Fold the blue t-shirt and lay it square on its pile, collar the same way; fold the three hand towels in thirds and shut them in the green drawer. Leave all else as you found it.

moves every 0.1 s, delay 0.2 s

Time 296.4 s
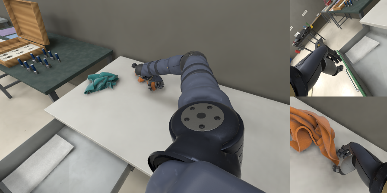C545 R516648427504600503578495562036t515521624i521571625m504572625r487572622l472574609e544563359 L383612266493600506577509437013t515467624i521440625m504439625r488439622l472437609e393585169 E442544

Rt500503500i500495500m500495500r500495500l501495500
Rt500503500i500495500m500495500r500495500l501494500
R500500500t499503500i500495500m500495500r500495500l500495500
R500501500t499504500i500494500m500495500r500495500l500495500
Rt500504500i500494500m500495500r500495500l500495500
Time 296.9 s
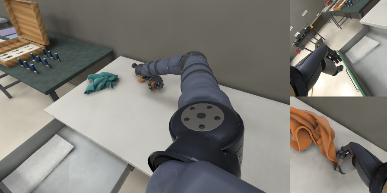C545 R516648427504600503578495562024t516525624i521564626m504564625r487565622l473566609e544563359 L383612266493600506577509437013t515467624i521440625m504439625r488439622l472437609e393585169 E442544

Rt500504500i500494500m500495500r500495500l500495500
R500501500t500504500i500494500m500495500r500495500l500495500
Rt500504500i500494500m500495500r500495500l500495500
Rt500504500i500493499m500495500r500494500l500495500
Rt500505500i500493498m500495500r500494500l500494500
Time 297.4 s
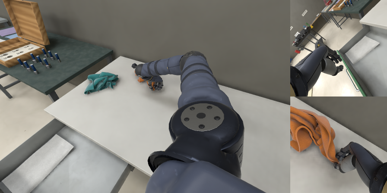C545 R516649427504600503578495562011t515530624i521555626m504557625r487557622l472558609e544563359 L383612266493600506577509437013t515467624i521440625m504439625r488439622l472437609e393585169 E442544

R500501500t500505500m500495500r500494500l500494500
R500501500500499500500t500507500m500495500r500495500
Rt500505499i500498499m500499499
R500502500t501510497i499495498m500498498
Rt501515496i499492497m500496498
